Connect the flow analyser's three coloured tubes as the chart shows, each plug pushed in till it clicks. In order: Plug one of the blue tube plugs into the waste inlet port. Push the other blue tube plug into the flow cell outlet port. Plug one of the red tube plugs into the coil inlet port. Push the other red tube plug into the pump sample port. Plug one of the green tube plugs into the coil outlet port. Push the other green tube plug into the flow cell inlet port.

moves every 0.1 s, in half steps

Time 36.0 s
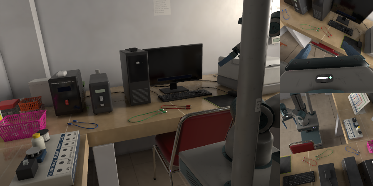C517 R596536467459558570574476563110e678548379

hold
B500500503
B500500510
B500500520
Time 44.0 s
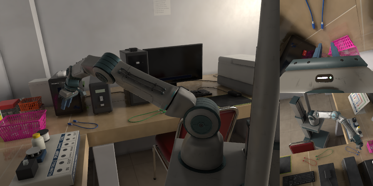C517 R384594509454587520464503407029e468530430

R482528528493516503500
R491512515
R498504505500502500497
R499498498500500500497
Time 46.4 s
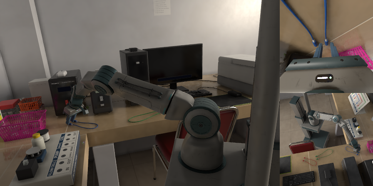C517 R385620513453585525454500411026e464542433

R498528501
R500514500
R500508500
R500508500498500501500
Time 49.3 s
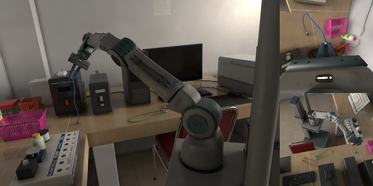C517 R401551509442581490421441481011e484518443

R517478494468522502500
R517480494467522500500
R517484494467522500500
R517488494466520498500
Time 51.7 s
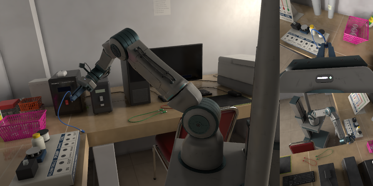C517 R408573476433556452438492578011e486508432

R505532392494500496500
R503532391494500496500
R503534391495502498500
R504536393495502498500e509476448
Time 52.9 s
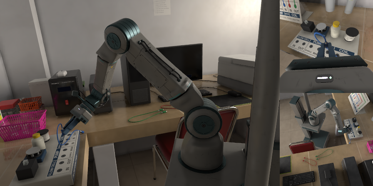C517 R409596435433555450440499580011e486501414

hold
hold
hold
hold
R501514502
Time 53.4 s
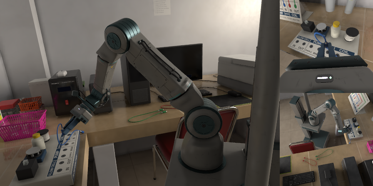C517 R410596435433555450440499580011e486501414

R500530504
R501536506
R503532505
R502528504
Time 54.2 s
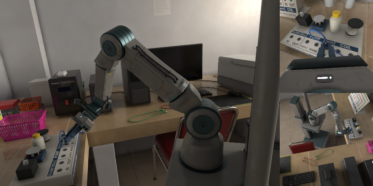C517 R410606436433555450440500580011e481507417

hold
hold
R499502498
R497506499
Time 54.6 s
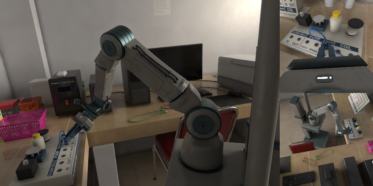C517 R410606435433555450440500580011e481507417

R497510499
R500512500
R498518501
R498520501e487514500
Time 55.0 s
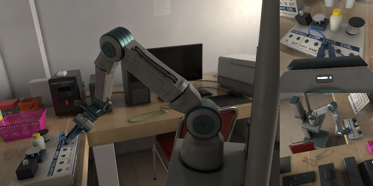C517 R410608435432554450440499580011e480508417

R498524501499500498500e484516499
R498526501
hold
R497518499
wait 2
R497512499
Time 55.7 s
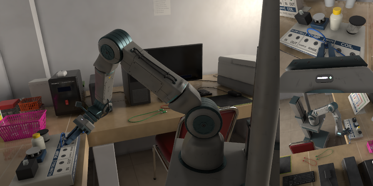C517 R410609435432553449440500580011e478510418

R497506499
R497500499
R498496501
R498494501
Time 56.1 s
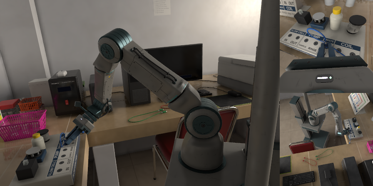C517 R410609435433555450440500580011e479509417

hold
hold
R498494501501500502512
hold
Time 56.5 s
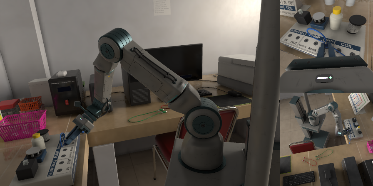C517 R410609435433556450440500580017e479508417

hold
hold
R503498501
R513482509
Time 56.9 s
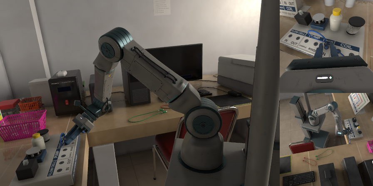C517 R410608436433555450440500580023e479508417

R524464520
R527442530502498499503
R518426536507496497500
R507416543513492494500
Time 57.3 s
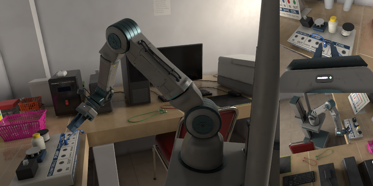C517 R414594442435558451439498579026e486501417

R500418548519488493500
R498444558524484491500e506494493
R498474563527480487500
R496500563529478487500
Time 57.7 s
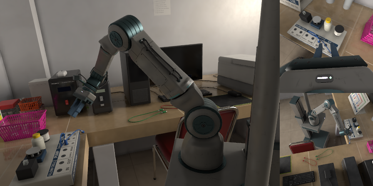C517 R414584455446571455429489569026e488499416

R499512564529478487500
R500520562529478487500
R502524561526476486500
R502528563524476485500
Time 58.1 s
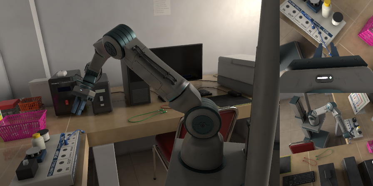C517 R414588468461584463416485553026e482506420

R502530563524476485500
R502530561524474485500
R502528561521472484500
R502528563520472482500
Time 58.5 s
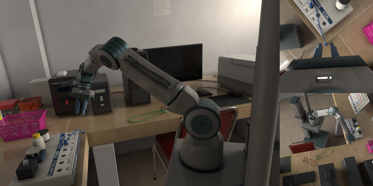C517 R415594481479593471406489533026e476516426

R504528562518474483500
R503524554517476484500
R502520547513478485500
R501516535510484489500
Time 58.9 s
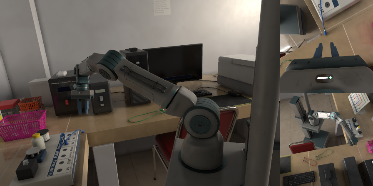C517 R415599492495598479401498516026e471528434

R502510523506490493500
R501504511503494497500
hold
hold
hold
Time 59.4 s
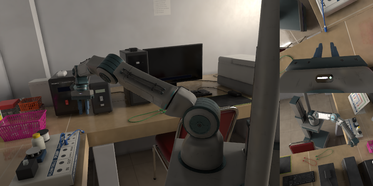C517 R415600494498598481401500512026e470532437

hold
R498522486
R497544470503498501500e484498465
R497558460503496501500e479500459
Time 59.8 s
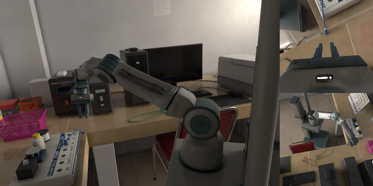C517 R415605492498598481401500511026e469531433

R497558460502496499500
R498550468502496499500
R498536477
R499516487
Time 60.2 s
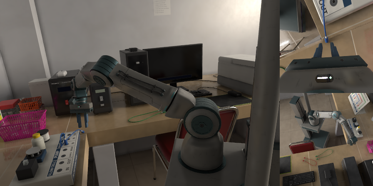C517 R414616484499598483400500509026e466532427

hold
hold
hold
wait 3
R500512491500498500500
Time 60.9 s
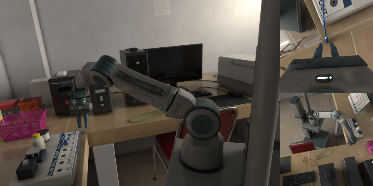C517 R414616484498598483400500509026e466532427

R498522481
R497522479
R498516486
hold
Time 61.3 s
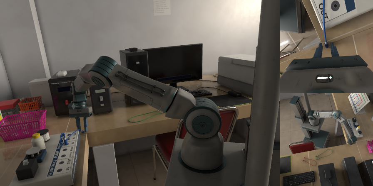C517 R414620481499598483400500508026e465532425

hold
R499500498
R500500500500500500474
hold
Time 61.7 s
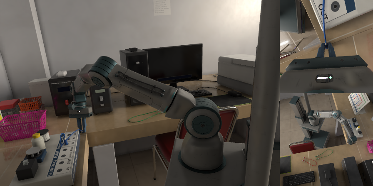C517 R414620480499598483400500508011e465532424

hold
hold
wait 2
R498474492498500501500
R499446483497502503500
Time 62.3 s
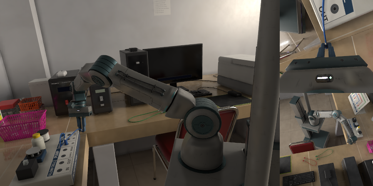C517 R414617479498598482400500508011e465531424

R498418477495506504500
R497404475495506504500
R496396473495506504500e525450478
R497394469494506505500e524454476
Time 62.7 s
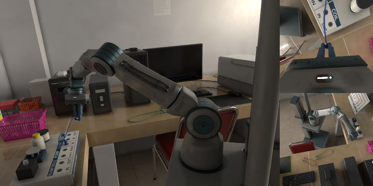C517 R413596474493598479401496513011e470520420

R496396462492508506500
R495400456490510507500
R493408442486514508500
R489418428483518512500
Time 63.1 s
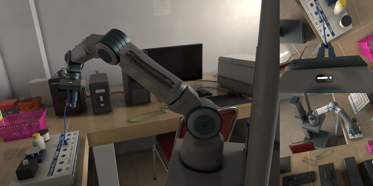C517 R412576463485595472403491522011e477510415

R488436415478522514500
R490452410476524515500
R490468410474524516500
R489478408474522514500
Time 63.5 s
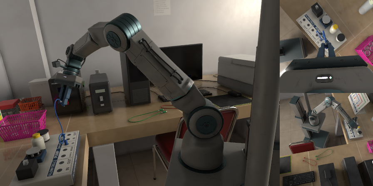C517 R409567444469586460410486541011e487499407

R491488409471520513500e537468465
R492494411471520513500
R495500412471520513500
R502506413470520512500
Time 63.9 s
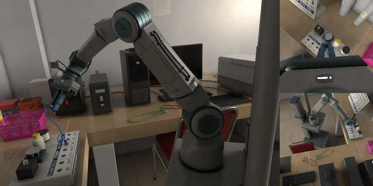C517 R408566425454573449418488557011e495492401

R509516414470518512500
R516528416470518512500
R528546426471516509500
R536562439475512507500
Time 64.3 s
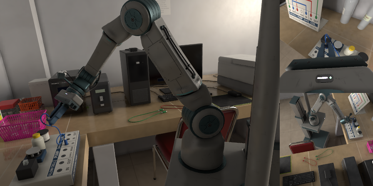C517 R411572410443559443426494567011e502488398

R533572456480508505500
R526574470486506504500e463522497
R514574483492502502500
R507572492
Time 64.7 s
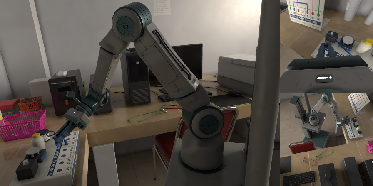C517 R416590402439551439429500571011e495492398

R502568499
R500564500
R500552500500502500500
R500538500
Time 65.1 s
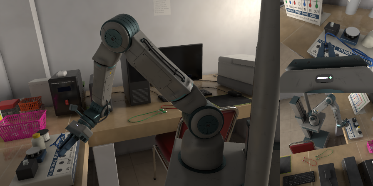C517 R417602402439550439430500571011e486499400

R502520499
hold
hold
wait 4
R498502501
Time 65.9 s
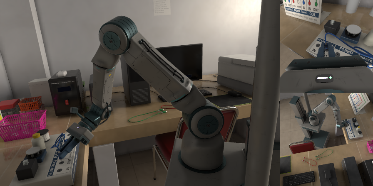C517 R417604402439551439430500571011e484501400

R498506501
R498508501
R498508501
R500510500
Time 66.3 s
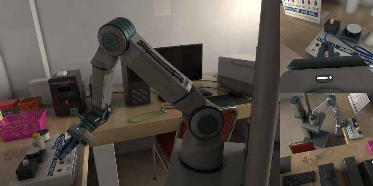C517 R416605402439551439430500571011e483502400

R500514500
R500516500
R499518503
R499520503
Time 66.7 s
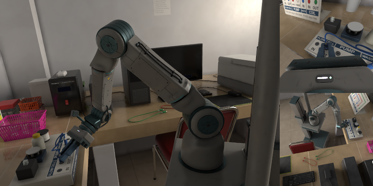C517 R417607402438550439430500571011e481504401

R498522501502500499500e484516494
R498522501
hold
hold
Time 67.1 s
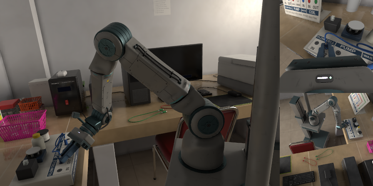C517 R417609402438549438429500571011e479505400

R498504501
R498496501
R499494503
hold
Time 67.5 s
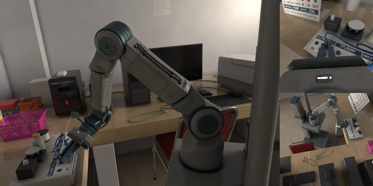C517 R417609402439551439429500571011e480504400

hold
R499494503499500503513
hold
hold
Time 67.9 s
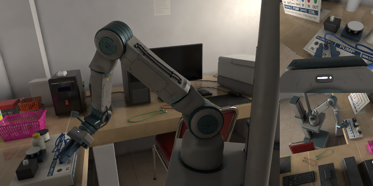C517 R416608402439550439429500571024e480504400

hold
R507492506
R519474518
R529452529501500497500
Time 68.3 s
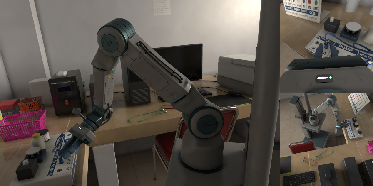C517 R418605404439550439429500571024e482502401

R533432533500502491503
R535418532502504486500
R536406530507504481500
R540406534511506475500
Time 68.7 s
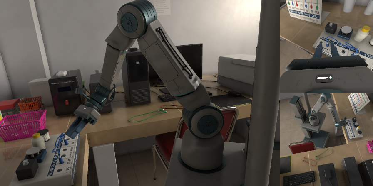C517 R426586412443559443432505573027e499490401

R546414543514508474500
R553434553520510471500
R560458558524512471500
R563480561526514475500
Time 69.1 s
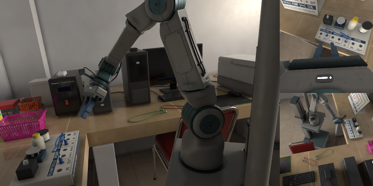C517 R438574423452577457440507580027e520481400

R565496565529516478500
R566508567530516480500
R566514567531516481500
R567518568532518483500
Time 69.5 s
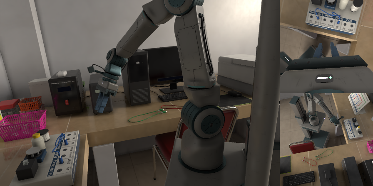C517 R452575437460589481451496587027e534478402

R569518569534518487500
R570516571534520489500
R572516575535520490500
R575516578533520491500
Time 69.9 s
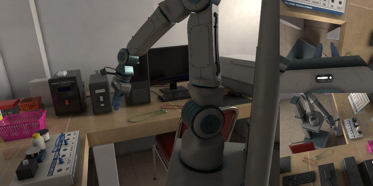C517 R468578453465593509463478590027e548477404

R581518580532522492500e546502503
R584518582530522493500
R587518583523520494500
R586518582516520492500
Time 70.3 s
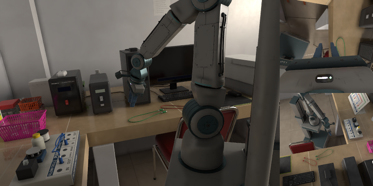C517 R483581468471591529474464589027e555478404

R587518579509518491500
R587520579502518490500
R588520576495518489500
R589520574487518486500
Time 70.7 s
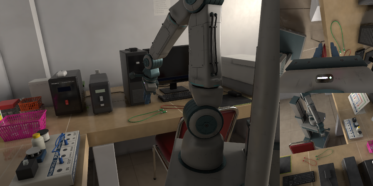C517 R504585486483593533485465592027e549477405

R589520574482518484500
R584520574477518484500
R583520572474516481500e382536578
R586518568473516479500
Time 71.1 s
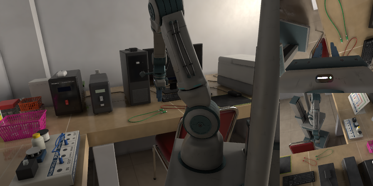C517 R523589501498599517493483598027e523482415

R586518564472518478500
R581516562474518477500
R582516564477516473500
R587516566480516472500
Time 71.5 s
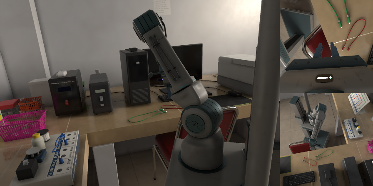C517 R541593515517598497505502600027e508495437

R588516567484516470500
R590514571488516468500
R590514571494516468500
R584514567500514471500
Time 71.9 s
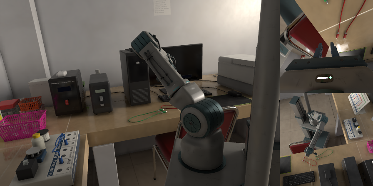C517 R560596529538592486518507598027e504513458

R574510561504510476500
R561508551507508481500
R544506539507506486500
R527504525505502491500
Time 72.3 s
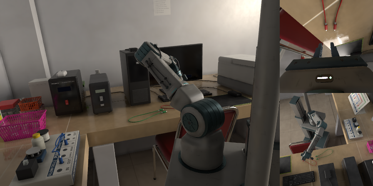C517 R571597539548587487524501597027e507524469

R511500510
R503500501502500499500
hold
hold
hold
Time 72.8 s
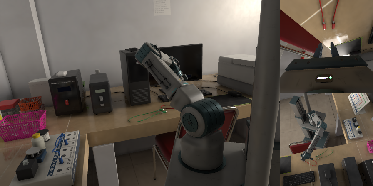C517 R572598540549586488524500597027e507525470

R497526499
R496556495501502497500
R493576494
R491576495499502498500
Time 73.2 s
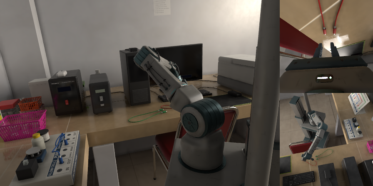C517 R571607539550586487525500597027e505529471

R496562495499502498500
R497544497
R497522499
hold
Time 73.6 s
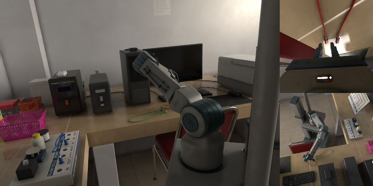C517 R570617539550585487526500597027e504535473

hold
hold
hold
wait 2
R502514499
